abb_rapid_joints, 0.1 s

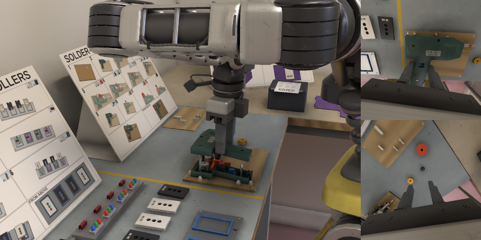R joints 83 60 -97 108 -98 79 -118, 414 -274 101, 0 0 -100, -23 -97 0, 38. L joints 88 16 -109 122 77 -75 114, 280 17 85, 2 0 -100, 10 -100 0, 37. Torso joints 418. Base. Camera -163 810 495, 54 -76 -36, -82 -58 -1
T_ROB_R: MoveAbsJ [83.1,60.5,-97.2,108.1,-97.6,78.6,-118.1], vmax, fine, tool0;
T_ROB_R: g_MoveTo 38.1;
T_ROB_L: MoveAbsJ [88.0,15.9,-109.1,121.5,76.6,-74.8,113.6], vmax, fine, tool0;
T_ROB_L: g_MoveTo 37.0;
Set_torso [418.0];
Set_base [0.0,0.0,0.0];

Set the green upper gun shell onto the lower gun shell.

T_ROB_R: MoveAbsJ [83.1,60.5,-97.3,108.1,-97.7,78.6,-118.1], vmax, fine, tool0;
T_ROB_L: MoveAbsJ [86.4,15.6,-110.4,120.7,74.8,-74.0,113.6], vmax, fine, tool0;
T_ROB_L: g_MoveTo 30.5;
Set_base [-0.2,0.0,0.0];
